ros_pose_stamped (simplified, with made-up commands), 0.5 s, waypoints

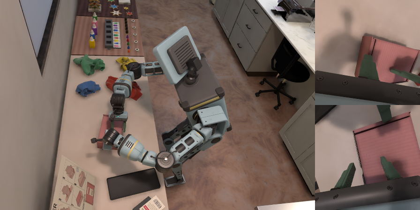R 541 66 85, 3 44 -90, 96 -27 -10, 63. L 629 147 81, 12 -40 -91, -23 -90 37, 0. Base. Camera 673 953 1382, -25 -61 -75, -97 22 13
right_pose: {position: {x: 0.5411, y: 0.0656, z: 0.0852}, orientation: {x: -0.784, y: -0.578, z: -0.147, w: 0.172}}
right_gripper: {position: 0.0628}
left_pose: {position: {x: 0.6287, y: 0.1475, z: 0.0814}, orientation: {x: 0.971, y: -0.102, z: 0.084, w: 0.199}}
left_gripper: {position: 0.0000}
base: {forward: 0.0000, left: 0.0000, turn_left: 0.000}

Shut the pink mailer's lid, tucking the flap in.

right_pose: {position: {x: 0.5439, y: 0.0542, z: 0.0975}, orientation: {x: -0.785, y: -0.577, z: -0.136, w: 0.179}}
right_gripper: {position: 0.0227}
left_pose: {position: {x: 0.6176, y: 0.2025, z: 0.1187}, orientation: {x: 0.973, y: -0.050, z: 0.109, w: 0.198}}
left_gripper: {position: 0.0280}
base: {forward: 0.0000, left: -0.0003, turn_left: 0.000}
